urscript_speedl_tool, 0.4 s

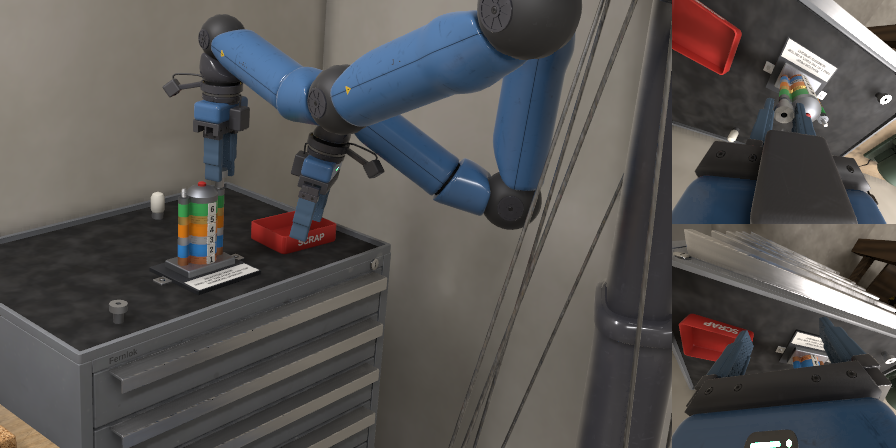R -10 607 1648, -19 98 3, -22 -1 -98, 94. L -162 533 1674, 0 100 -1, -44 0 -90, 29. Base. Camera 705, 2 35 94, 100 -6 0

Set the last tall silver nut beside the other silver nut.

speedl(in_tool([0.000, 0.000, 0.000, 0.00, 0.00, 0.00]), a=5) # right
rq_move(0) # right
speedl(in_tool([-0.001, 0.000, -0.001, 0.00, 0.00, 0.04]), a=5) # left
rq_move(212) # left
set_base([0.000, 0.000, 0.000])
